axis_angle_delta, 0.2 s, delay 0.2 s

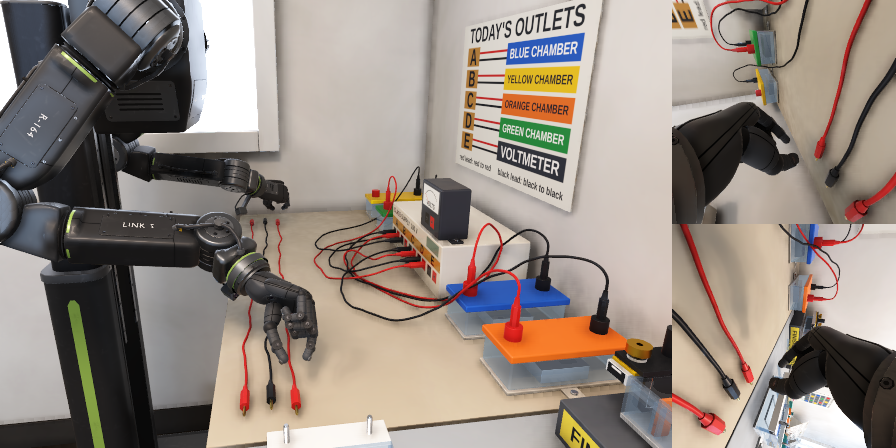R 264 -386 59, 3 -76 -65, 100 -1 6, 9, tips 13 24 104, 13 54 106, 5 37 62, -8 34 56, -18 33 50. L 269 365 59, 5 77 -64, -100 4 -3, 9, tips 13 -25 104, 13 -54 106, 6 -37 62, -8 -34 56, -18 -33 50. Base. Camera 234 -935 410, 15 94 -30, 99 -15 0

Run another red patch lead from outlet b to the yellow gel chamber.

right position: -0.4 0.0 -0.8; rotation: -0.02 1.00 0.01 0.9; gripper: 0.9; thumb: 0.0 0.0 0.0; index: 0.0 0.0 0.0; middle: 0.0 0.0 0.0; ring: 0.0 0.0 0.0; little: 0.0 0.0 0.0
left position: -0.3 0.4 -0.9; rotation: -0.35 0.26 0.90 1.1; gripper: 0.8; thumb: 0.0 0.0 0.0; index: 0.0 -0.1 0.0; middle: 0.0 0.1 0.0; ring: 0.0 0.0 0.0; little: -0.1 0.0 -0.1
base: 0.0 0.0 0.0
